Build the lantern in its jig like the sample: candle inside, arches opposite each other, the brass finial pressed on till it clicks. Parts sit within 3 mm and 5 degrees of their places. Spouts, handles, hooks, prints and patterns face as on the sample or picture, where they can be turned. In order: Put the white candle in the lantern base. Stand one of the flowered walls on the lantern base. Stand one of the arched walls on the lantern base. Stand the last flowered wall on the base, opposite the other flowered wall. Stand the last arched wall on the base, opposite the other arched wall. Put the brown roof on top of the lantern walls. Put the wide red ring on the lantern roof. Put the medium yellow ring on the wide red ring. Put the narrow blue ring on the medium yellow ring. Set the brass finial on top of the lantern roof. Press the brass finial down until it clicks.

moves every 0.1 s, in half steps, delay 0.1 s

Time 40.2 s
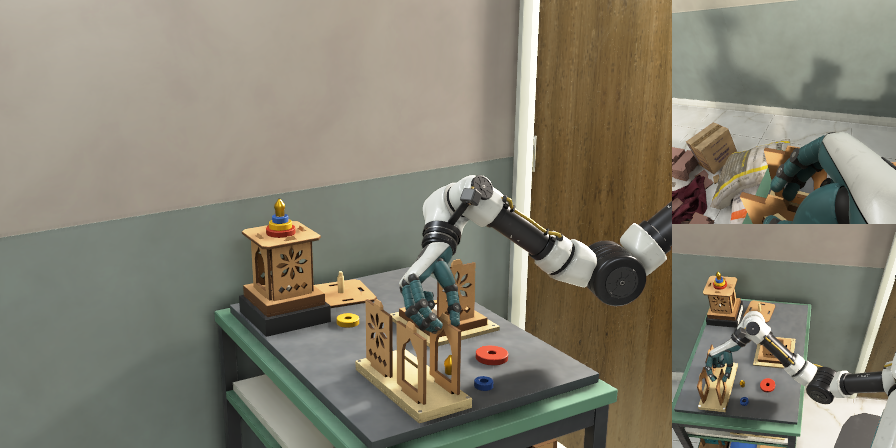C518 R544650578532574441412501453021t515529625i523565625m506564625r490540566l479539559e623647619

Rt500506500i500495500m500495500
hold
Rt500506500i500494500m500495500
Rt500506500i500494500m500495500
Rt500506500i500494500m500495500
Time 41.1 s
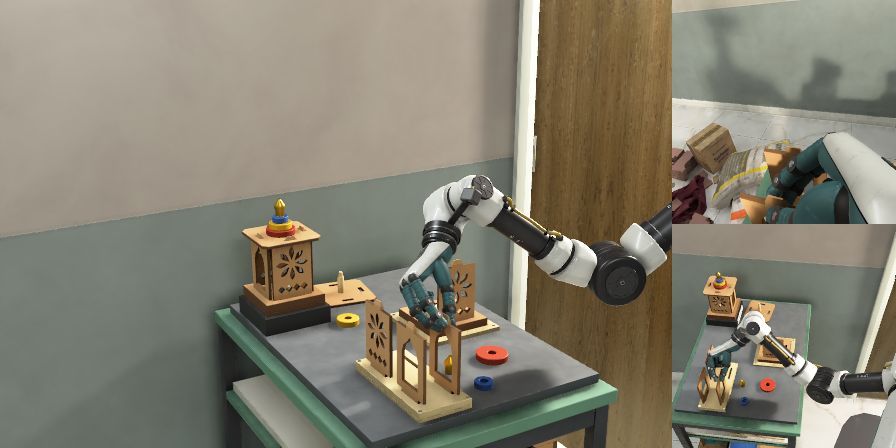C518 R544650578532574441411501453003t515538625i524555626m507556625r490540566l479539559e623647619

R502464497t502522491i498489496m499490495
R503454499r500500497l501500497
R503444499t502520492r500500497
R503444499l500501498
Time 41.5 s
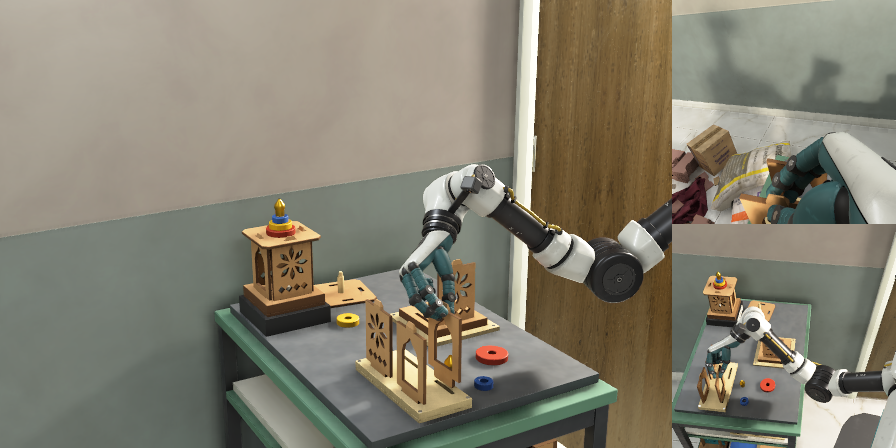C518 R544644578532574441411501453001t515539624i525555626m506556625r490540562l479540556e621645618

R502452497r500500497l500500498
R502466497
R504480498r500501497l500501498
hold
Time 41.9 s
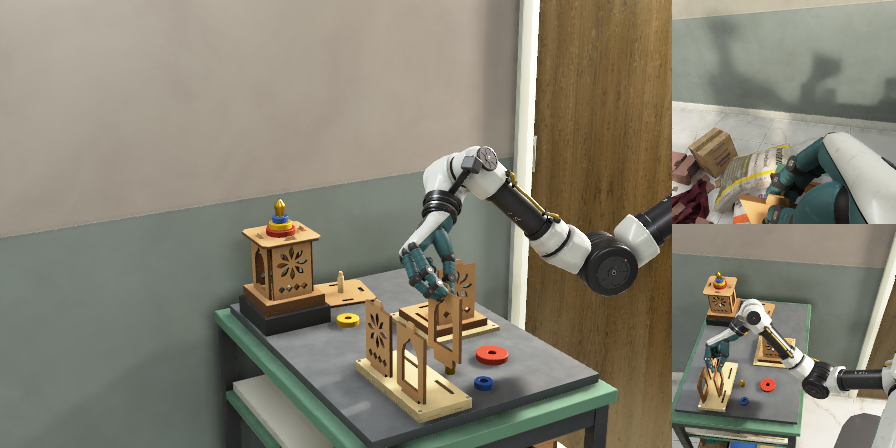C518 R543636578532574441411501454001t515539624i525554626m506556625r491540559l479540553e619642618

R503496499
Rr499501499l500501499
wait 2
Rt503520492r500498501l501498501
hold
Rr500498501
Rr500498501l501499501
Rl501499501
Rl501499501
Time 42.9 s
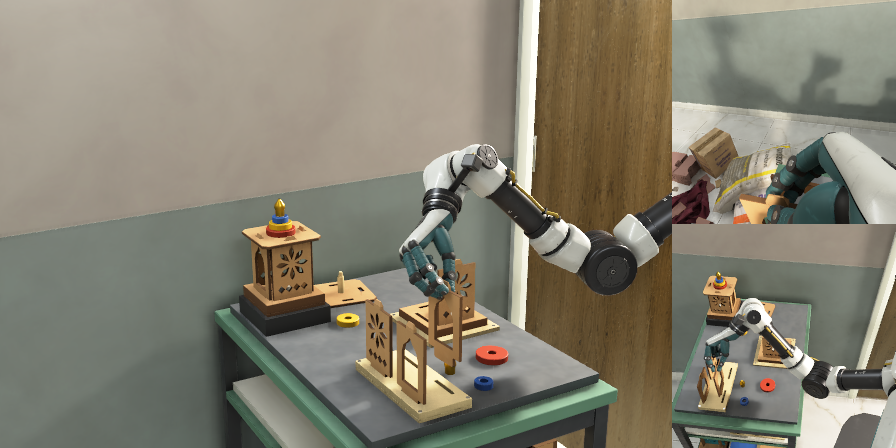C518 R544636578532574441411501453001t515539624i525554626m506555625r490538559l479539553e618641618

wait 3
R503484499
R505468503
R511448519
R519438537
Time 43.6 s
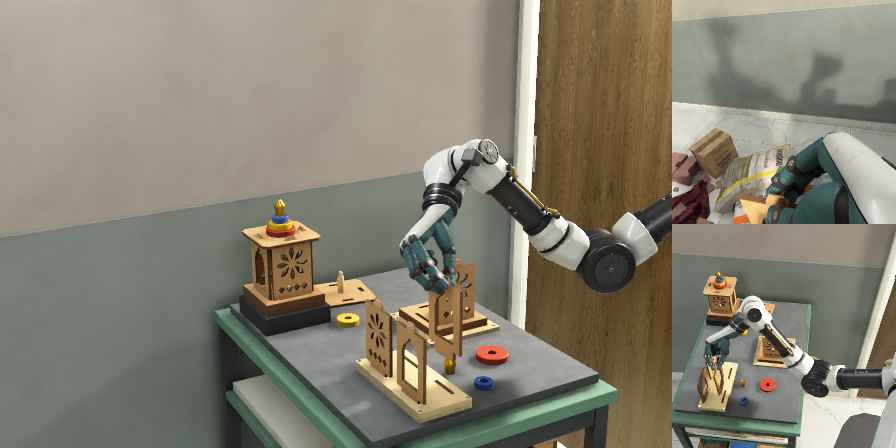C518 R544633578532574441411501453001t515539624i525554626m506555625r490538559l479539554e618640618

R528434562
R536436582
R542444596500502500500
R544454600
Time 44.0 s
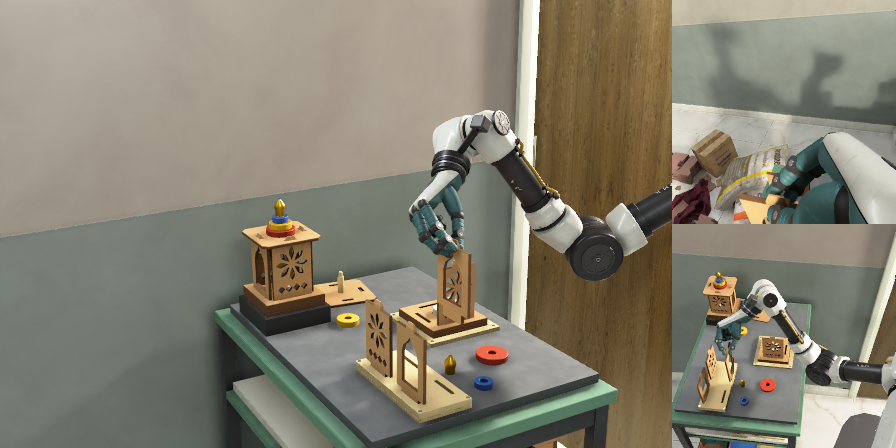C518 R549621591531575441411500454001t515539624i525554626m506555625r490538559l479539554e616638629

R544462602500502500500
R543466604
R542470606
R541474607500500500500
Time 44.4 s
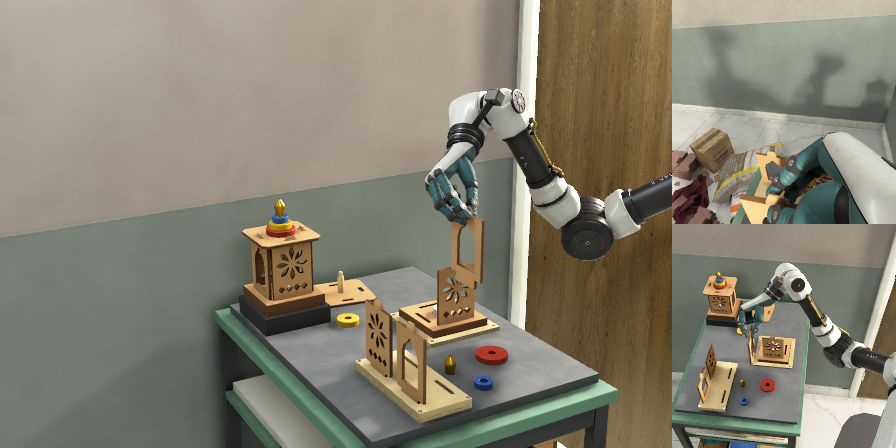C518 R557614611530575441411500455001t515539624i525554626m506555625r490538559l479539554e620637652

R540478609500502500500
R540484609
R537490609500502500500
R533498612499502502500
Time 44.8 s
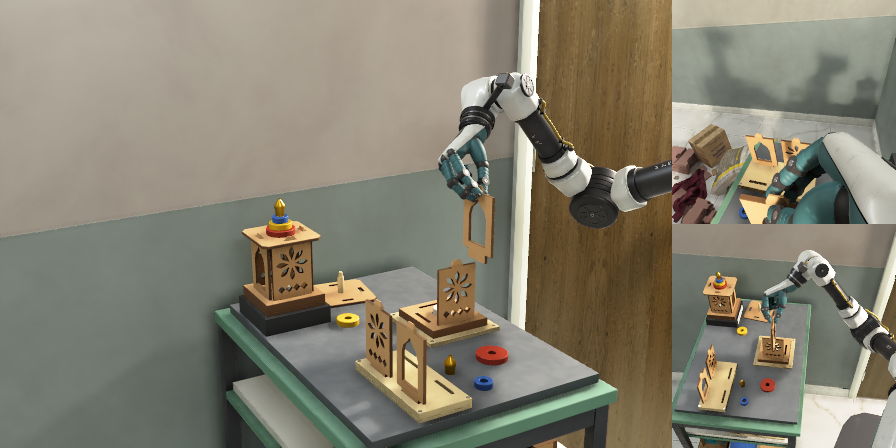C518 R565611632529575440410500456001t515539624i525554626m506555625r490538559l479539554e632629677

R524514611499504502500
R513534603
R495560576500502500500
R479584546500502500500
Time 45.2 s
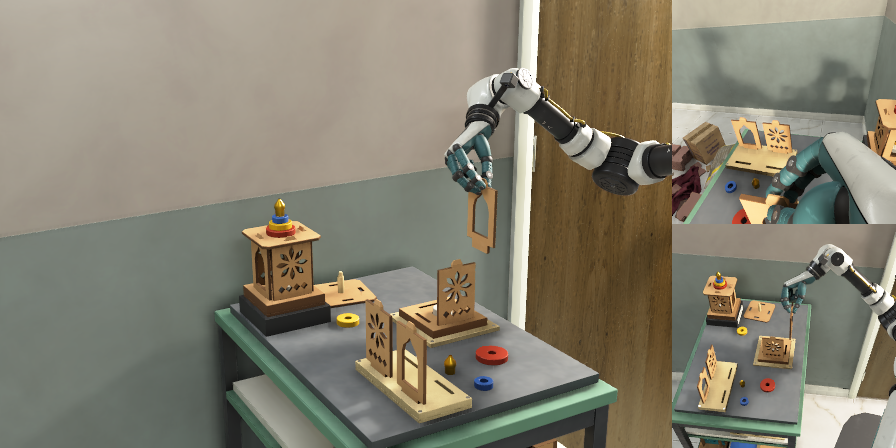C518 R569615653527575439409499458001t515539624i525554626m506555625r490538559l479539554e648618695

R467600514
R466604494501502498500
R472590484
R483572486500500500500
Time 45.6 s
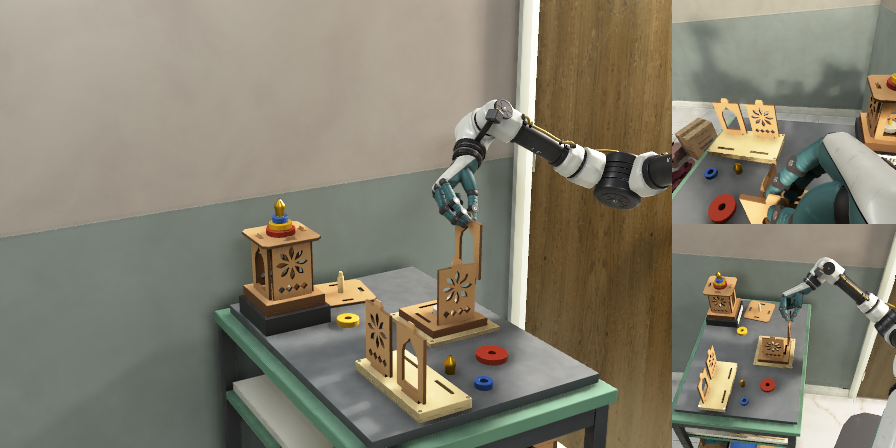C518 R563635656527574439409500459001t515539624i525554626m506555625r490538559l479539554e648624692

R494544491
R501526496
hold
hold
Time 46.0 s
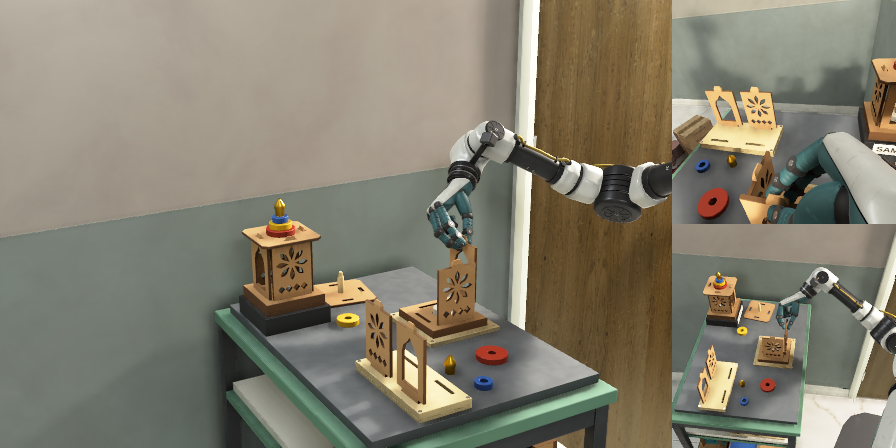C518 R561644655527574439409499459001t515539624i525554626m506555625r490538559l479539554e646630688

hold
R502496497
hold
R502496497
R502496497
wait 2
R502498497
R501502498500502500500
R503506499
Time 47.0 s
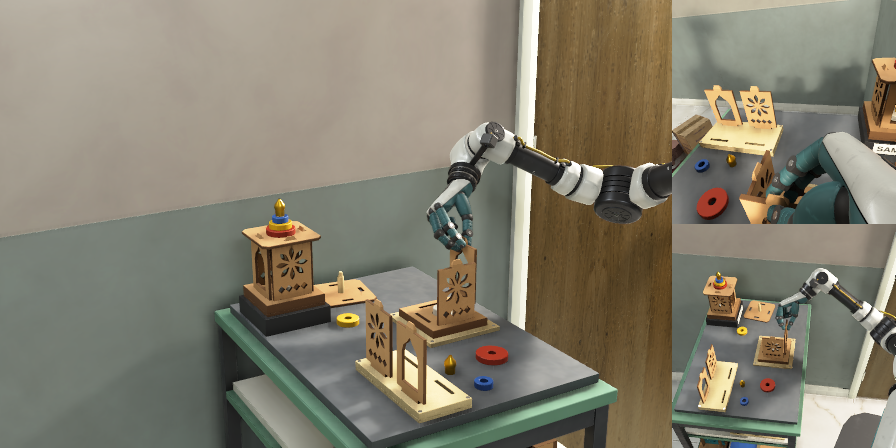C518 R561644655527574439409499459001t515539624i525554626m506555625r490538559l479539554e646631688

R503508499
R504510498
R502510497
R501510498
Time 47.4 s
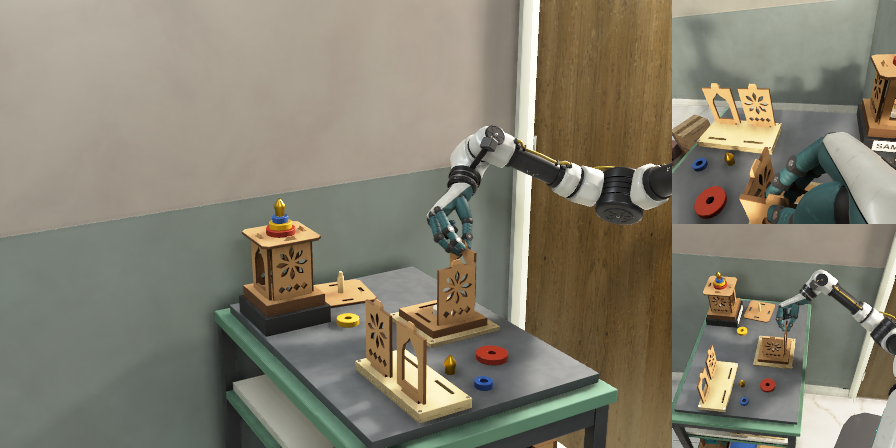C518 R561646655527574438409499460001t515539624i525554626m506555625r490538559l479539554e647632688

R503510499
R503512499
R503512499
R501514498
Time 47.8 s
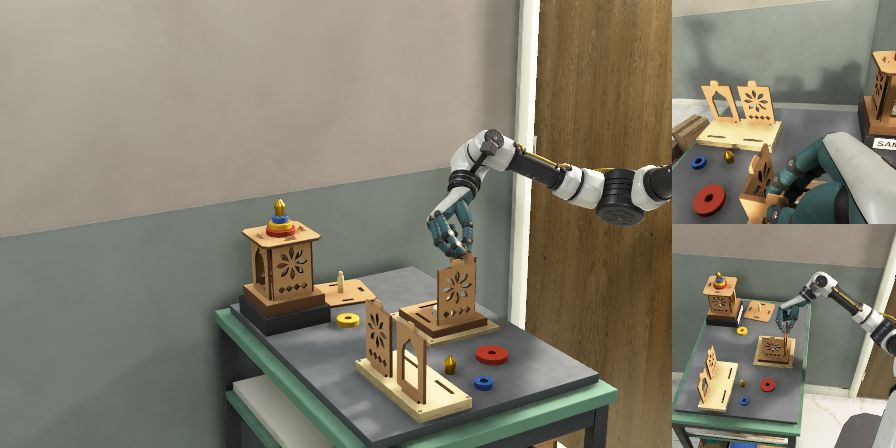C518 R561648655527574438409499460001t516539624i525555626m506555625r490538559l479539554e647632687

R503516499
R503516499
R503514499
R501506498
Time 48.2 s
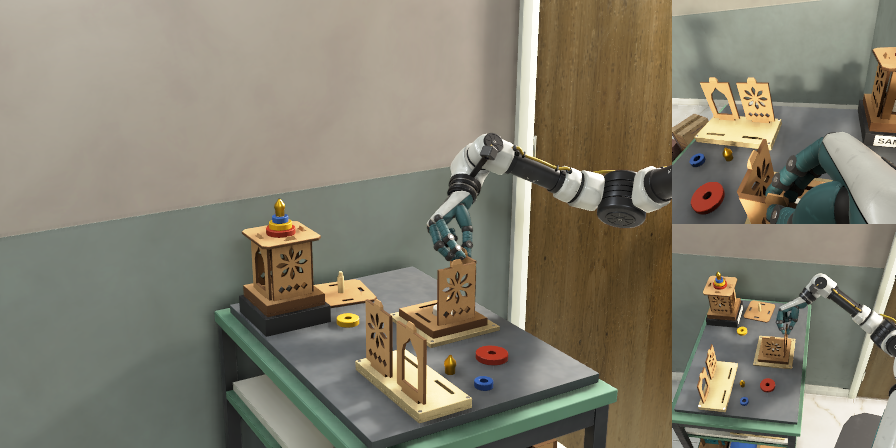C518 R561650655527574438409499459001t516539624i525555626m506555625r490538559l479539554e647633687

R502498497
hold
hold
Rt502518493i497491497m499491496l500499501
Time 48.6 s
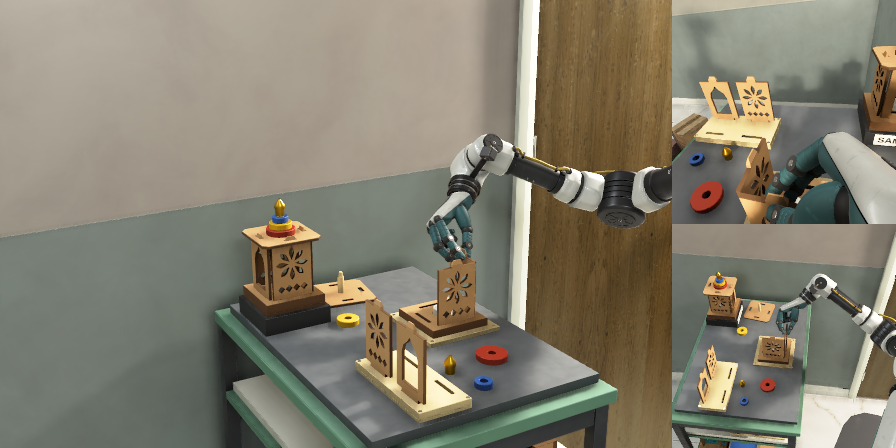C518 R561650655527574438409499460001t516539624i525555626m506555625r490538559l479539554e647633687

Rt501508497i499496498m500496498
Rt500499500i500501500m500501500l500501500
Rt500498500i500503500m500503500l500501499
Rt500496500i500504500m500504500
Rt500491500i501511500m500510500r500500502l501500502
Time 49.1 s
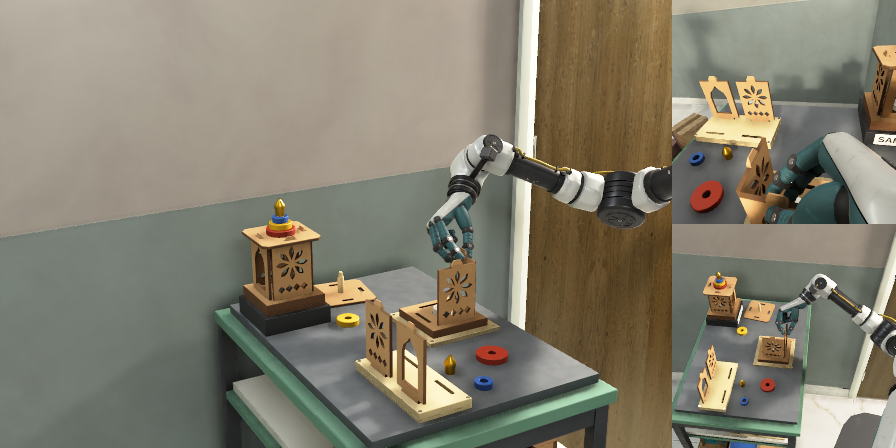C518 R561651655527574438409499460006t516537625i525557626m506558625r490538559l478539553e648633687

Rt499492500i500508500m500506500r500501504l500500503
Ri499504500r500500503l501500503
Rr500502504
Rl500500502
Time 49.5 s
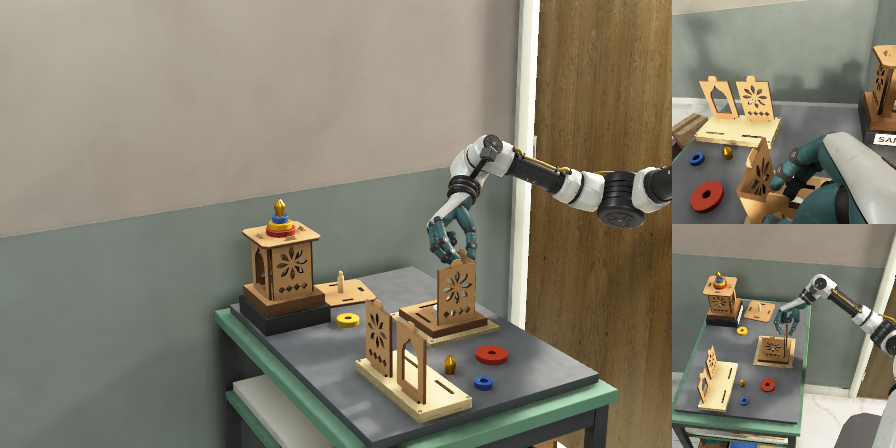C518 R561651655527574438409499460021t515529624i524565626m506565625r490538562l479539556e648633687

Rr500502503l500500502
R501486498
R501474496l500500501
R492456483500502500500
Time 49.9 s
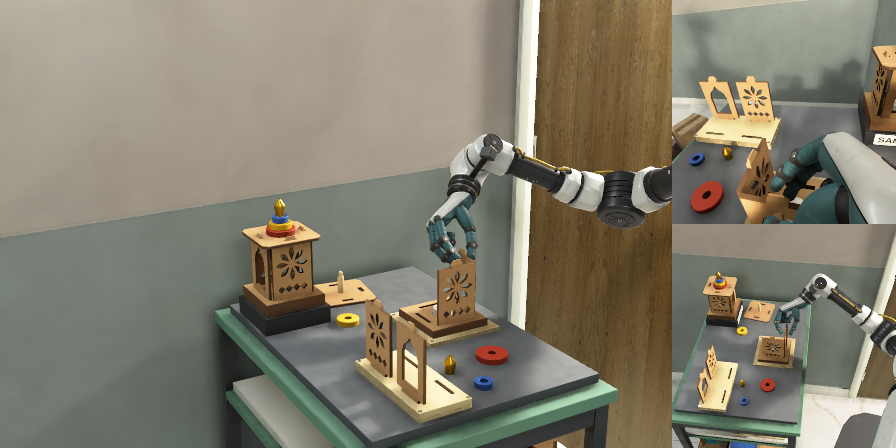C518 R561650655527574438409499460021t515529624i524565626m506565625r490540566l479539559e647633687

R481446468500504500500
R460448444502506501500
R443458428502510501500
R429474416500512500500
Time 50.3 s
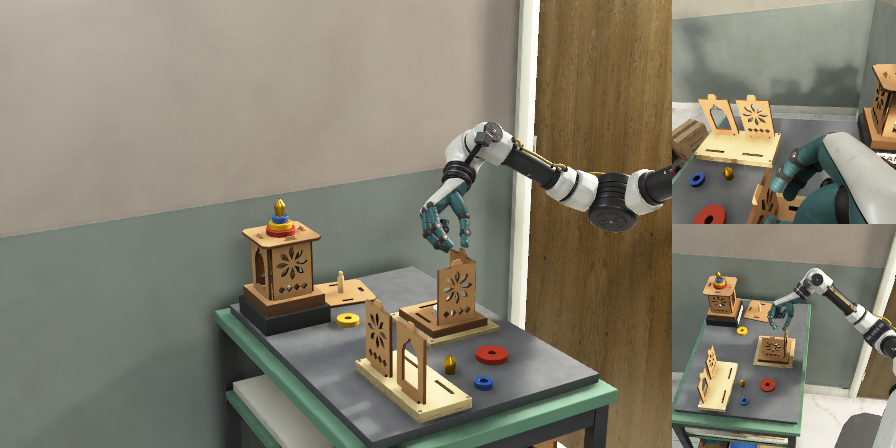C518 R555641648525574438407499462021t515529624i524565626m506565625r490540566l478539559e642633683

R424486415500512500500
R428496418500510500500
R439500425502508501500
R454502440502506501500
